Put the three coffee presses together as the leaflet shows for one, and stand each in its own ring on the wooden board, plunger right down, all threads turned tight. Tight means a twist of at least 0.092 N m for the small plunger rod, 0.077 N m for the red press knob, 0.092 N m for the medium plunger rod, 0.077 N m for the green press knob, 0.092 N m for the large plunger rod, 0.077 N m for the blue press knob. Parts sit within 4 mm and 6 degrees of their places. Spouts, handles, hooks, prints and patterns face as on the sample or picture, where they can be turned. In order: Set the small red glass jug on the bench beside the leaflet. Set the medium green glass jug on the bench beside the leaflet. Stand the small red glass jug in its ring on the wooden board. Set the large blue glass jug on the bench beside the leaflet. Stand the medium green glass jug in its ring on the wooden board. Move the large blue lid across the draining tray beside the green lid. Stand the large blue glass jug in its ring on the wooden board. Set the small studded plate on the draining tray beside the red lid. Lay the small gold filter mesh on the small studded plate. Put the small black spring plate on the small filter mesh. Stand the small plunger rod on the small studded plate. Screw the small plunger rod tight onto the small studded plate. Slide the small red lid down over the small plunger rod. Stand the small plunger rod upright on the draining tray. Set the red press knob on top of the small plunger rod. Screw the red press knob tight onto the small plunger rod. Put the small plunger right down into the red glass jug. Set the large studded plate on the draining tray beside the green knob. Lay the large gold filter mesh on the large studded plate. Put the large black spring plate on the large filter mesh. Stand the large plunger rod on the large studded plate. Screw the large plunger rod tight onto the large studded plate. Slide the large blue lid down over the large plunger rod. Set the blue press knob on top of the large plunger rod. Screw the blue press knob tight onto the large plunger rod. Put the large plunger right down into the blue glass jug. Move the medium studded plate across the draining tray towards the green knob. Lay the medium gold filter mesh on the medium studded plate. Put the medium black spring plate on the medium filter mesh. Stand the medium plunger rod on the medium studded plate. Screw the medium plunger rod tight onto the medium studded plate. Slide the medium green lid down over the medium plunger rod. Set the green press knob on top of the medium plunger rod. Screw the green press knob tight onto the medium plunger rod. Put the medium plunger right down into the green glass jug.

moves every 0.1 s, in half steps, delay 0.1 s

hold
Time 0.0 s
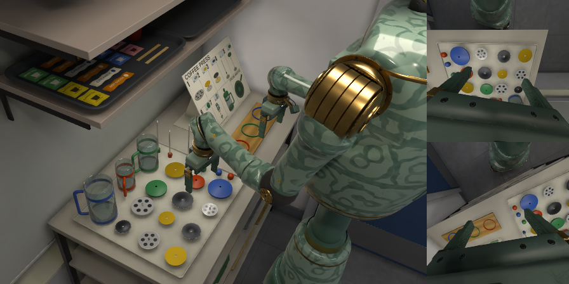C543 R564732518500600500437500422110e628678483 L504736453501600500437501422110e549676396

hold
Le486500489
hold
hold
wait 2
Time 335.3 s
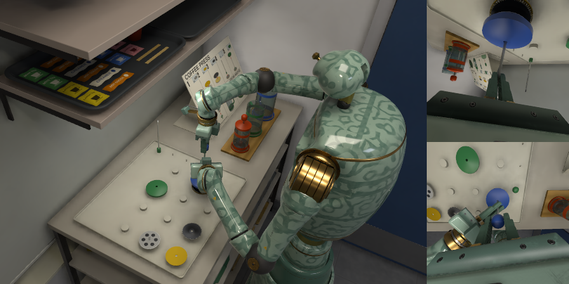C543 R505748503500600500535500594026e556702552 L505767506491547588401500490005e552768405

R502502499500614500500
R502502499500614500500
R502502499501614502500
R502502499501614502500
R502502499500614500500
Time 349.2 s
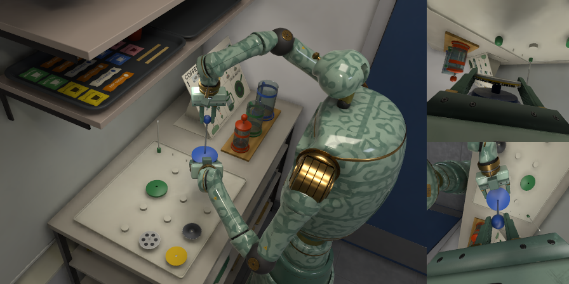C543 R505715503500600500400500490026e563658545 L505767506490547588401499489085e553768405

hold
L502500499
hold
L503500490
L504500479
L504502463
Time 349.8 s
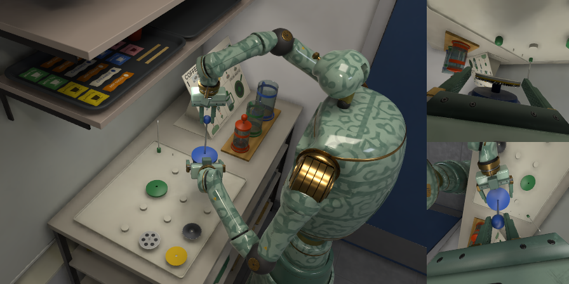C543 R505716503500600500401500490026e563659545 L505767505491547588401500489110e553768404

L506504449e517492456
L497508438497500500500e513488449
R504496502 L488512433492500499500e501480446
R510492513 L469516428486502498500e482470445
R517488528 L452520423482502499476e468464449
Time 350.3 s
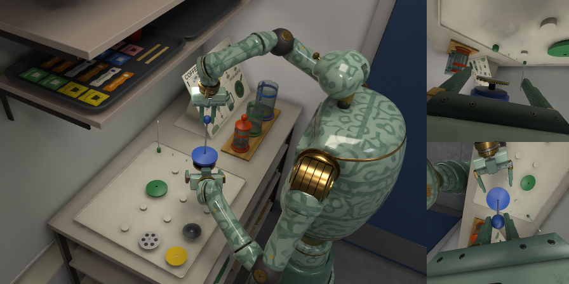C543 R505716503500600500401500490026e563658545 L505769492490549587401500489110e555765392

R530478551503500500500 L441524422479502499500e460460455
R541470572504500499500 L437524423478502497500e458460462
R551466584504500499500 L434522420476500499500e457458468
R555466589504500499500 L436524418476500499500e461460473
R555464592504500499500 L436524418476502499500e461462480
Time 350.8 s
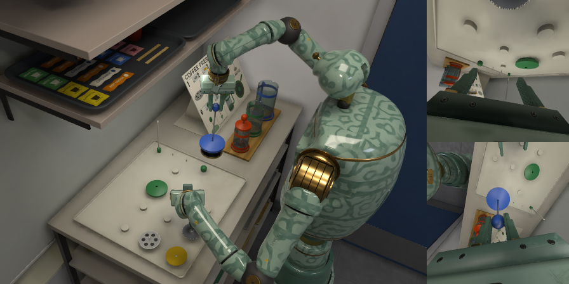C543 R513710517499600502401499490026e572653558 L490775471493564576400500491086e546754381

R553462590504500499500 L436524418475502497500e460464485
R553462590504502499500 L436524418475500497500e463466491
R555464592506502498500 L436524418476500499500e463468496
R556464591506500498500 L438522421479500499500e466472502
R556464591504500499500 L442520426479500499500e467476506
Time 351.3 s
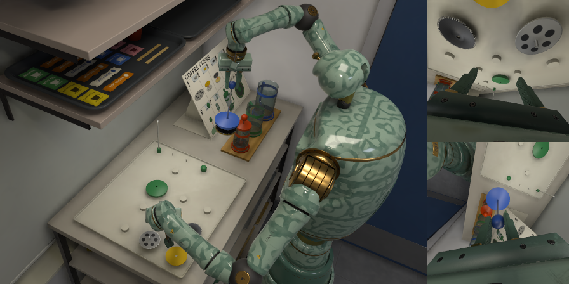C543 R527701541499600505400499491026e589648576 L472782450495579561400500492086e536745377

R553464590504500499500 L458514444482500499500e473484508
R555468592504502499500 L473508463487500500500
R556476594504502499500 L488504481
R559486594506500498500
R557492595506500498500 L500500500
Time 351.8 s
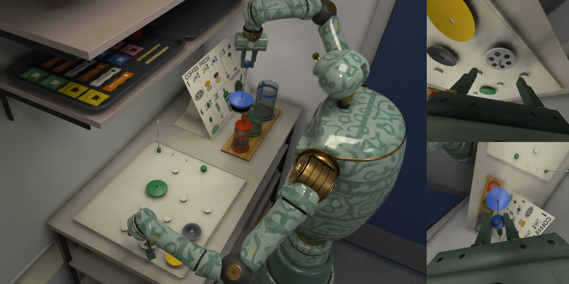C543 R541694565499600508400499491026e608648587 L462785437497586550400500493086e530741379

R557494595
R557496595504502499500
R557496595506500501500
R557496595506500501500e558538528
R557498595504502499500e553540525
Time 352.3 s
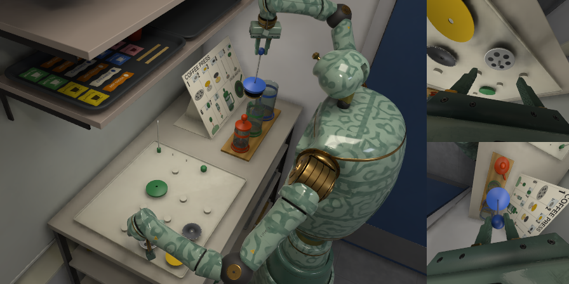C543 R556693589498599512400500491026e625655596 L462786437496586550400500493086e530741379

R557498595506502498500
R557500595
R552508589506500501500
R547518580506500501500
R536520558
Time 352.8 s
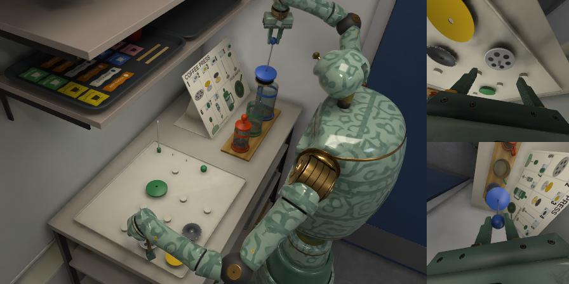C543 R571694613498599515400499491026e639665601 L462786437496586550400500493086e530741379

R522516538
R511508517
R504502505
hold
hold
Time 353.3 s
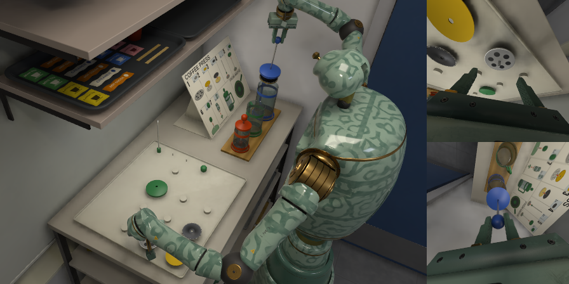C543 R576698622498599517400500491026e643670603 L462786437496586550400500493086e530741379

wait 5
R501500494503500500500 L503506500
R501502489 L503514500
R502506483 L503524500
R501510479502500499500 L503530500
R501512479 L503532500
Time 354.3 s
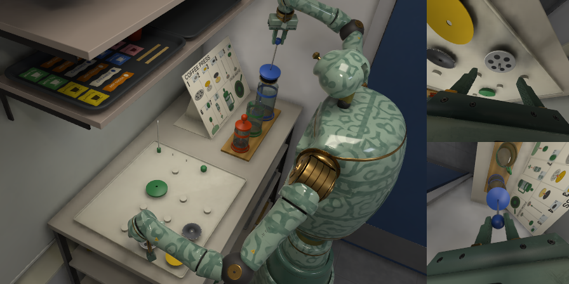C543 R576699620498598518400500491026e643671603 L462788437496586550400500493086e531742380

R501514479502500499500 L500528500
R502516486 L500522497
R502518493 L502514499500500500483
R500520497 L501506502
R500520500
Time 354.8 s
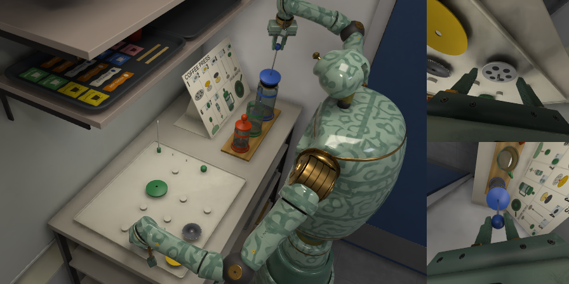C543 R576703616499598519400501492026e644672603 L463795437496586550400500493072e532745381

R500516500
R500514503497500500500 L500502500500500500497
R499508511493500501500
R499506518489500499500
R497504522486500498500
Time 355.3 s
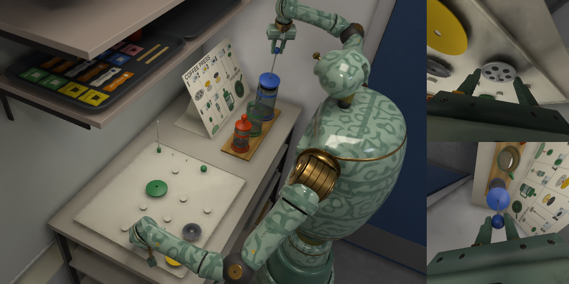C543 R576707617499599517400501492026e645675604 L463795437496586550400500493072e532745382

R497502525484500500500
R497504522486500498500
R498508520489500499500
R498516514492500499500
R501526507494500499500
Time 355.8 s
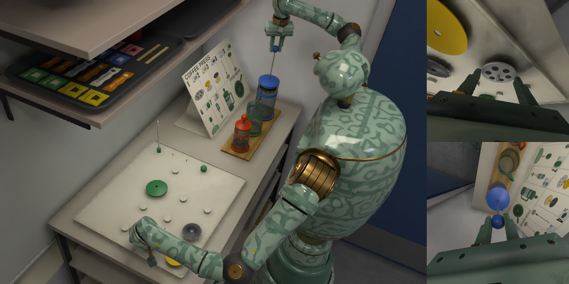C543 R575709623500600504400501492026e642675604 L463795437496586550400500493072e532745382

R500538503
R500548500
R500560500
R500568500
R500572500
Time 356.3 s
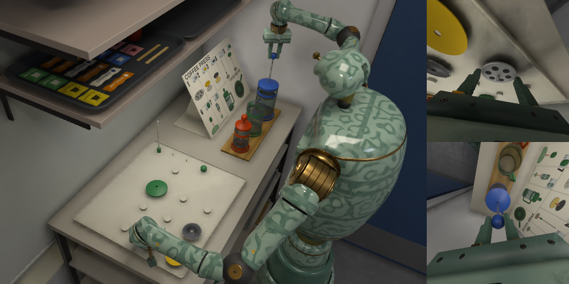C543 R575720625501600502400501492026e643680605 L463795437496586550400500493072e532745382

R500572500
R500572500
R500568500498500501500
R500556500
R500544497
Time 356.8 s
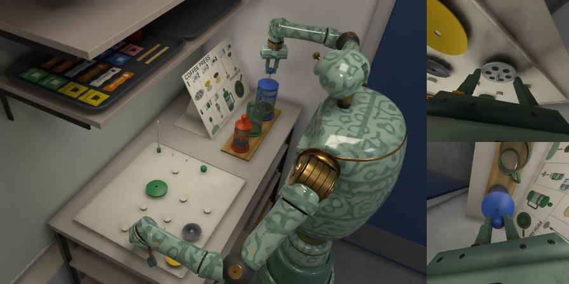C543 R575739625501600502400501492026e644686606 L463795437496586550400500493072e532745382

R500530497
R499520498
R500514500
R500512500
hold
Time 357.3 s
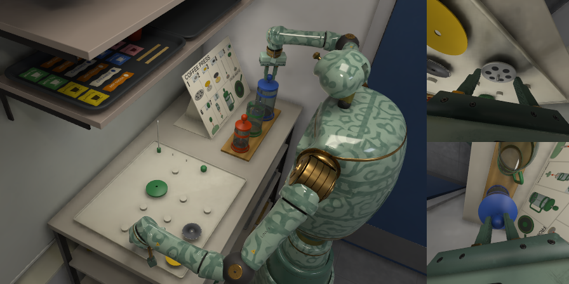C543 R575745625500600503400501492026e644688606 L463795437496586550400500493072e532745382

hold
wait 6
R503512500 L500492500
L501482502
R503512500 L505468506
R503512500499500498520 L512460516
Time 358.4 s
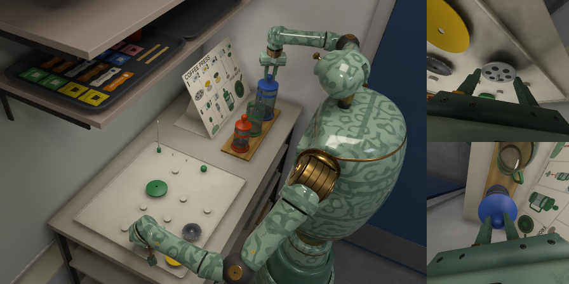C543 R575745625500600503400500492026e645688606 L463793437496586550400500493072e532744381

L528468536
L547482557
R500490500 L562494573500500500500e518520504
R500476497 L570500580500498500500
R497464492500496500500 L574504584
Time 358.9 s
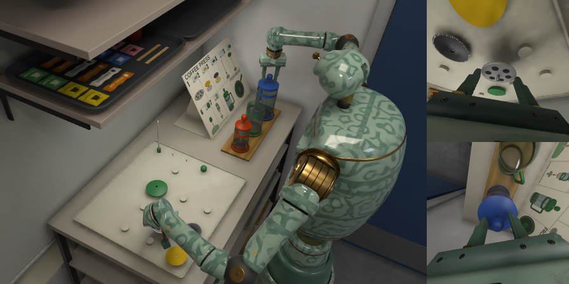C543 R575746625501600502400501492046e645688606 L474787450496587550400500492072e534744379

R492458483498492501540 L571506584
R479470460497478502540 L572506586502500499500e513532533
R468490436494464505540 L571504584e512536539
R457508417493454508526 L574506584502498499500e512536544
R453520407493448511500 L571506584e513534549
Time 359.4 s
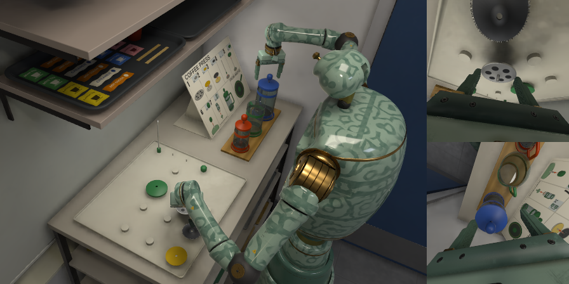C543 R570740615498600499404497472108e643686606 L493789472496587550400500491072e537752386

R452522403491446512500 L571504584e512534554
R451522402491444512500e464494503 L573504583500500500500e516534559
R449524400493444513500e458492502 L570508580
R449524400494446515500 L564510575
R452524400497446515500 L550518557500498500500
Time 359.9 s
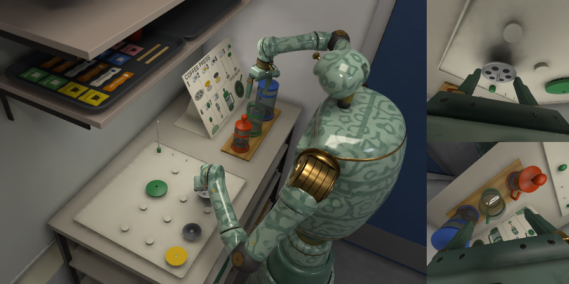C543 R557745590489599491430486430110e634685607 L512791494495587549400500490072e541761401

R451522402498446517500 L532526538
R449522400498446520500 L516530518
R448522398498446520500 L507528505
R449522400499446518500 L502520499
R449522400500446520500 L500510497
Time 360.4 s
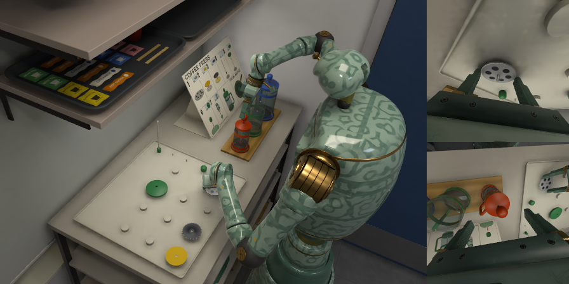C543 R544751564481597482473478406110e619687606 L518798501495587549401500489072e545765408

R451522402500446523500
R455524401501448524500e429522477
R466532402504448525500
R480540404504448525500
R494550405505448526500
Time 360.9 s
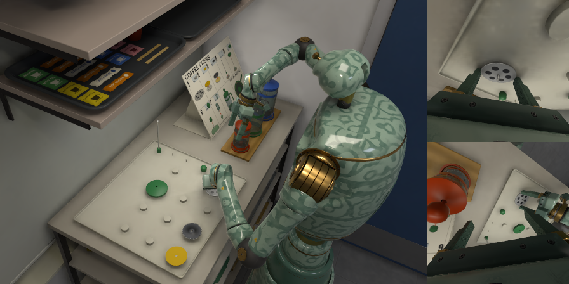C543 R533759538473593474524481405110e600692601 L518798501495587550401501489072e546765407

R504554408505450526500
R508556413505454526500
R507552418505458526500
R506540437506466521500
R505526458504478515500
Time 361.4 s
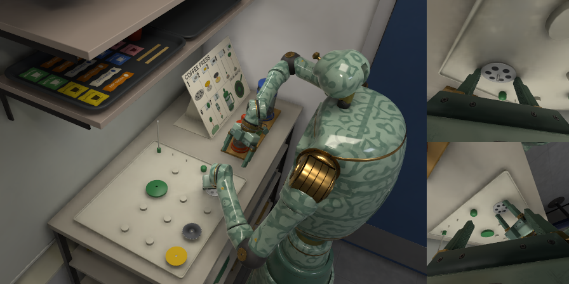C543 R534773516465588467564496423110e589706595 L518798501495587550401501489072e546765407

R502512480501490507500
R502504493
R500500500500500500500
hold
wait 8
L499500498498500501514
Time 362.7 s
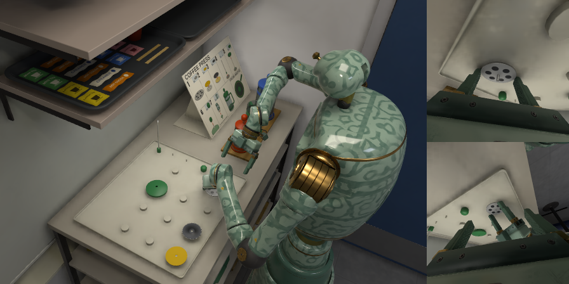C543 R534775512464587465569500428110e587710592 L518798501495587550401501489072e546765407

hold
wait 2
L502498499
L500490497
L499482493
L495470481
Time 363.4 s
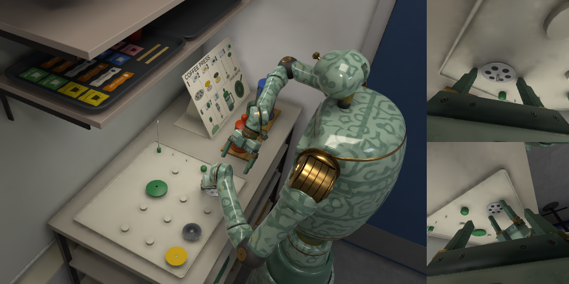C543 R534775512464587465569500428110e587710592 L518797501495587549401500489086e545765407

L493464465500498500500
L483472442500496500500
L472482423499494498500e498478436
L462490410497494500500e500472426
L460494404496492498500e502466422
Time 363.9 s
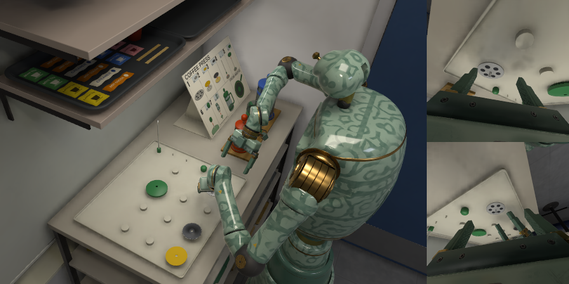C543 R534775512464587465569500428110e587710592 L514790489493587549401500486086e543761397

L461496401496492498500e504460421
L462494403497492500500
L460494404496492501500
L460496404496492501500
L460496404496492498500e513450436
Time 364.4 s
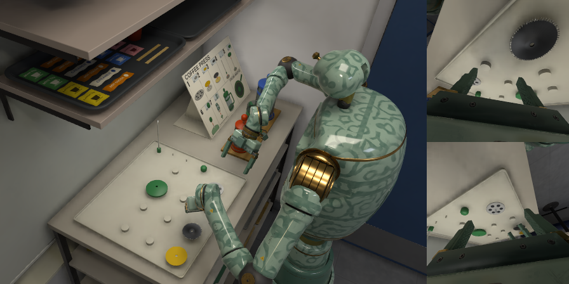C543 R534775512464587465569500428110e587710592 L503789464490588546402500479086e545750376

L462494403496492498500e517452444
L461494401497492500500e518450448
L460496404497492500500e517450454
L461496406496492501500e514456463
L465496413494492499500e512464470
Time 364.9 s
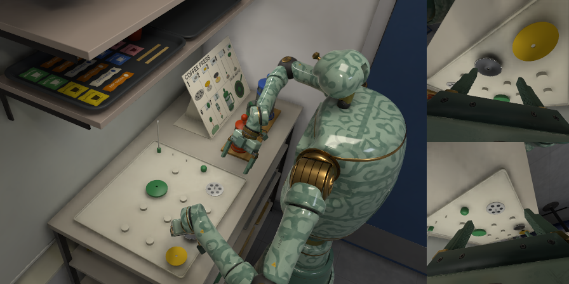C543 R534775512464587465569500428110e587710592 L493788438488590543404500472086e549737361

L475496436497494500500
L482496458499496498500
L492498481
L498500491
hold
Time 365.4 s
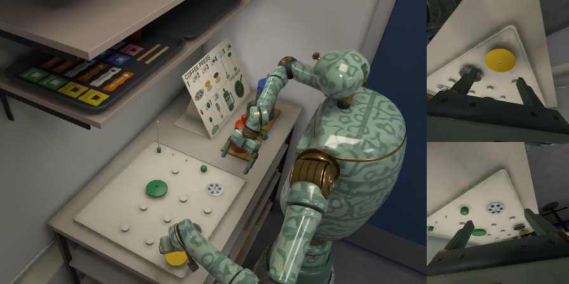C543 R534775512464587465569500428110e587710593 L486787423487591540405501468086e551731357

hold
hold
hold
L500500503
hold
hold
